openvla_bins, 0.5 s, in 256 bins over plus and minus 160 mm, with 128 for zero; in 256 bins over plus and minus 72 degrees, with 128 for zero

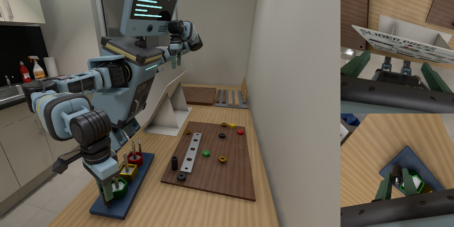R -181 222 514, 3 92 39, -73 -25 63, 23. L 38 -293 1106, 3 92 39, -29 38 -88, 110. Base. Camera 478, -3 -92 -39

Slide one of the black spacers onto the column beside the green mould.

128 142 134 128 128 128 42 128 128 128 128 128 128 255 128 128 128
